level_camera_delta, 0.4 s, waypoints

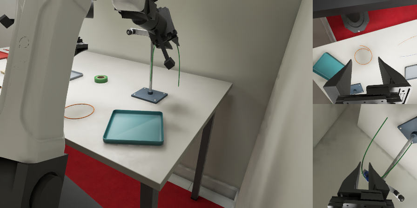R 66 144 711, 46 35 81, -82 52 24, 23. L -306 203 602, -5 100 -3, -78 -3 63, 75. Camera 373, 2 46 89, 100 -5 0

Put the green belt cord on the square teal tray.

R500501500500500500494 L500500500
